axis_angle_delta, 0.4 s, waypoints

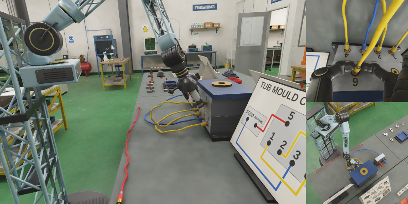R 728 -184 146, 46 -6 -88, 22 97 6, 13, tips 0 -17 158, 30 124 157, 0 20 160, -30 124 157. Camera 260 -1000 457, 26 92 -30, 96 -29 -5

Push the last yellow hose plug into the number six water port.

position: 0.9 -0.2 0.2; gripper: 0.0; thumb: 0.0 2.1 -1.5; index: 0.0 -1.3 1.0; middle: 0.0 -3.5 -2.4; ring: 0.0 -1.1 0.9
